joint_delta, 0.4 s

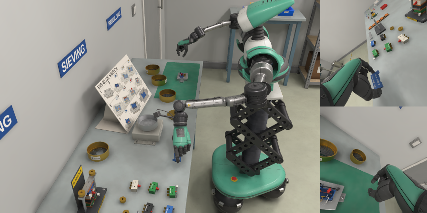R joints 117 78 -109 126 50 -73 70, 501 -318 129, 10 -11 -99, 95 -29 12, 7, tips 15 32 124, 16 63 125, 6 44 74, -10 40 66, -21 39 59. L joints 103 84 -105 80 55 -87 100, 424 671 61, 0 1 -100, 17 -98 -1, 32, tips 14 -13 124, 14 -75 125, 6 -45 62, -10 -42 56, -22 -42 51. Torso joints 237. Base. Camera 325 1653 953, 14 -83 -54, -99 -16 -2

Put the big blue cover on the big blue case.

R499500499499499501501501i500500500m500500500r500500500l500500500 L539474480629509404604485t501489499i501511498m500501501r500501501l501500501 T501 B500500500
